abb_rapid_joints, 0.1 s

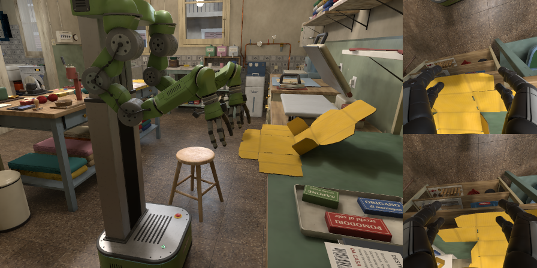R joints -11 -42 72 93 41 -131 -28, 440 -156 872, 34 -4 -94, 11 99 0, 106, tips 18 -61 147, 18 61 147, -18 60 147, -18 -61 147. L joints -10 -22 66 78 59 -137 -43, 492 97 863, 23 -16 -96, 31 95 -8, 105, tips 18 61 147, 18 -60 147, -18 -60 147, -18 61 147. Torso joints 640. Base. Camera 558 -1094 1218, -20 92 -33, 98 21 0
T_ROB_R: MoveAbsJ [-10.6,-42.1,72.3,92.7,41.4,-130.6,-28.4], vmax, fine, tool0;
T_ROB_R: g_MoveTo 106.0;
T_ROB_R: Set_thumb [18.3,-60.9,146.9];
T_ROB_R: Set_index [18.4,61.1,146.8];
T_ROB_R: Set_middle [-18.4,60.4,146.8];
T_ROB_R: Set_ring [-18.4,-60.7,146.5];
T_ROB_L: MoveAbsJ [-9.7,-21.5,65.7,77.8,58.7,-136.7,-43.0], vmax, fine, tool0;
T_ROB_L: g_MoveTo 105.1;
T_ROB_L: Set_thumb [18.4,60.7,146.8];
T_ROB_L: Set_index [18.4,-60.4,146.8];
T_ROB_L: Set_middle [-18.4,-60.2,147.1];
T_ROB_L: Set_ring [-18.4,60.9,147.0];
Set_torso [639.6];
Set_base [0.0,0.0,0.0];

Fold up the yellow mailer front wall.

T_ROB_R: MoveAbsJ [-11.0,-36.9,73.0,86.5,42.1,-131.3,-27.9], vmax, fine, tool0;
T_ROB_R: Set_thumb [18.3,-60.8,146.9];
T_ROB_R: Set_index [18.4,61.7,146.8];
T_ROB_R: Set_middle [-18.4,60.3,146.2];
T_ROB_R: Set_ring [-18.4,-60.6,146.3];
T_ROB_L: MoveAbsJ [-11.7,-21.0,64.9,79.5,54.9,-134.3,-41.3], vmax, fine, tool0;
T_ROB_L: g_MoveTo 102.8;
T_ROB_L: Set_thumb [18.4,58.6,146.8];
T_ROB_L: Set_index [18.4,-58.4,146.8];
T_ROB_L: Set_middle [-18.4,-59.2,147.1];
T_ROB_L: Set_ring [-18.4,60.3,146.9];
